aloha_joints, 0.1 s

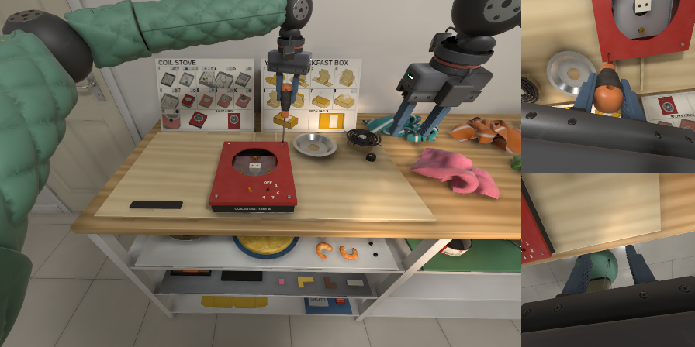R joints 128 69 -102 134 109 -94 65, 528 -301 264, 14 0 -99, 0 -100 0, 50. L joints 106 20 -90 92 106 -95 -129, 766 -69 237, -2 0 -100, 35 93 0, 32. Torso joints 589. Base. Camera 146 -3 476, 75 1 -66, 2 -100 0
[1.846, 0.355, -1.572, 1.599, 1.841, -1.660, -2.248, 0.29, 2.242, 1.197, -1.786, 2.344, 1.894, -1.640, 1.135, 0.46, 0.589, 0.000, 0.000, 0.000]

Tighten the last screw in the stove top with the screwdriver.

[1.846, 0.357, -1.576, 1.600, 1.843, -1.657, -2.171, 0.21, 2.242, 1.197, -1.786, 2.343, 1.895, -1.641, 1.135, 0.46, 0.588, 0.000, 0.000, 0.000]
